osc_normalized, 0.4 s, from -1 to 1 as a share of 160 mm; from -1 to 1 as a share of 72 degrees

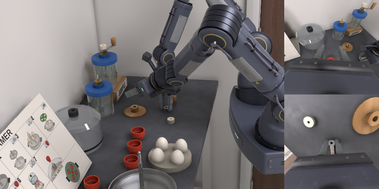R 392 -265 20, 0 0 -100, 85 -53 0, 22. L 511 -71 202, 63 -57 -53, -67 -74 0, 46. Base. Camera 479 1388 951, 0 -89 -47, -100 3 -7

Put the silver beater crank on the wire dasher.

[0.178, -0.012, 0.304, -0.003, -0.001, -0.172, 1.00, -0.002, -0.001, 0.001, 0.000, 0.000, 0.000, 0.16, 0.000, 0.000, 0.000]
